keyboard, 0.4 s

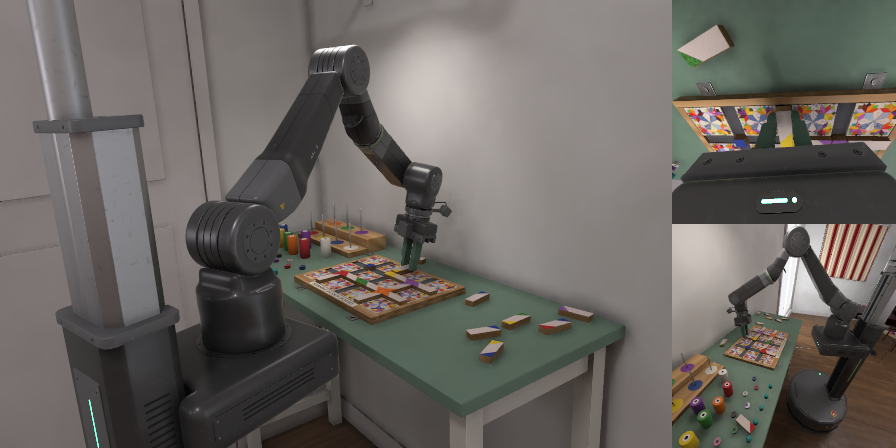R 163 441 1307, -20 98 -1, 53 10 -84, 21. Base. Camera 478, -1 24 97, 100 6 0

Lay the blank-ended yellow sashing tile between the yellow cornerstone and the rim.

> f5 w2 k5 l3 x21
